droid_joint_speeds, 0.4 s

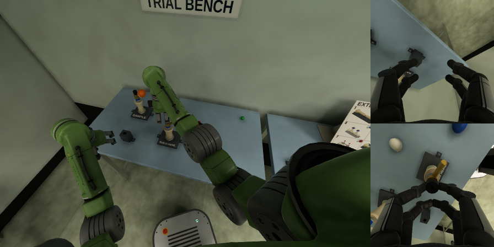R joints -19 22 69 18 54 -140 -102, 586 -27 1022, 0 0 -100, -100 8 0, 18, tips 18 -16 145, 18 18 145, -18 4 140, -18 -4 140. L joints 10 -15 55 89 49 -133 -41, 535 276 999, 42 7 -91, -17 99 0, 59, tips 18 38 147, 18 -37 147, -18 -38 147, -18 38 146. Torso joints 740. Base. Head -15 52. Camera 108 -18 1580, 59 -16 -79, -26 -97 0

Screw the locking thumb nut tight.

[0.06, 0.13, -0.08, -0.11, -0.08, 0.12, 1.94, 0.98, 0.000, 0.004, -0.001, 0.000, -0.003, -0.002, 0.000, -0.002, 0.000, 0.000, 0.000, 0.000, 0.00, 0.00, 0.01, 0.00, 0.01, -0.01, 0.01, 0.53, 0.000, 0.000, 0.000, 0.000, 0.000, 0.000, 0.000, 0.000, 0.000, 0.000, 0.000, 0.000, -0.003, 0.000, 0.000, 0.000, 0.00, 0.00]
